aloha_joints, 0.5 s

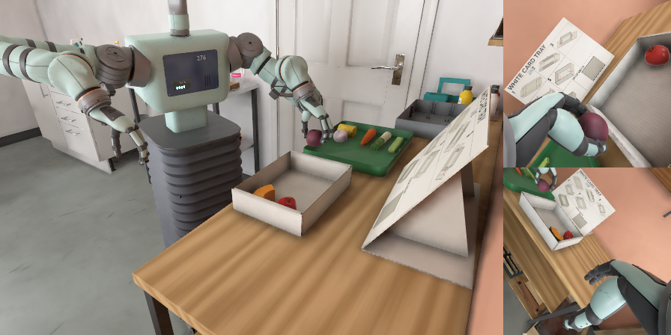R joints 58 104 -51 128 105 -52 30, 424 -301 1038, 0 0 -100, 87 50 0, 65, tips 13 0 105, 18 77 106, 4 78 105. L joints 44 36 -24 121 81 -144 113, 489 186 980, 0 1 -100, -98 -22 0, 44, tips 13 -10 105, 17 -66 105, 3 -68 105. Torso joints 258. Base. Camera 1101 -407 1315, -76 47 -45, 54 84 -4
[0.769, 0.623, -0.422, 2.113, 1.411, -2.522, 1.979, 0.55, 0.013, -0.010, 0.105, 0.017, -0.066, 0.105, 0.003, -0.068, 0.105, 1.004, 1.812, -0.887, 2.230, 1.838, -0.903, 0.524, 0.81, 0.013, 0.000, 0.105, 0.018, 0.077, 0.106, 0.004, 0.078, 0.105, 0.258, 0.000, 0.000, 0.000]

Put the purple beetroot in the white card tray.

[0.774, 0.529, -0.561, 1.961, 1.117, -2.276, 1.865, 0.37, 0.013, -0.021, 0.104, 0.017, -0.059, 0.104, 0.003, -0.062, 0.104, 1.004, 1.813, -0.887, 2.232, 1.837, -0.901, 0.525, 0.81, 0.013, 0.000, 0.105, 0.018, 0.078, 0.106, 0.003, 0.079, 0.106, 0.258, 0.000, 0.000, 0.000]
